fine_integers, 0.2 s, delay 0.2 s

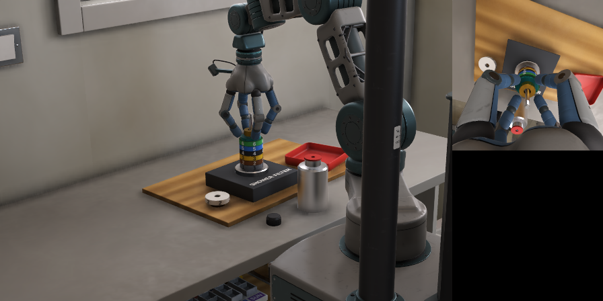R 595 -152 157, 0 0 -100, -39 -92 0, 45, tips 0 -32 158, 32 0 157, 0 32 158, -32 0 158. Base. Camera -704 939 702, 74 -58 -33, -62 -78 -3
59500,-15216,15676,30792,-6181,-47,4524,0,-3209,15762,3244,0,15734,0,3215,15789,-3227,0,15771,0,0,0

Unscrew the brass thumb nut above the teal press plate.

59475,-15203,15667,25596,-18235,-46,2737,0,-2009,15762,2044,0,15734,0,1915,15789,-1927,0,15771,0,0,-1
